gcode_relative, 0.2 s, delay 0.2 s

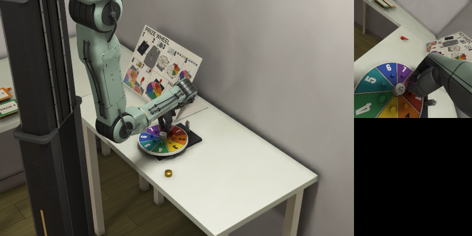R 127 416 59, 0 0 -100, -73 68 0, 1, tips 19 41 148, 22 69 150, 8 54 76, -13 51 67. Base. Camera 735 -1331 1367, -25 79 -56, 95 30 0

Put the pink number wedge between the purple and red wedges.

G91 G1 X0.0 Y0.0 Z2.4 A0.0 B0.0 C0.0 S4.2
M100 (thumb) -0.1 -2.3 0.1
M100 (index) -0.5 3.6 0.1
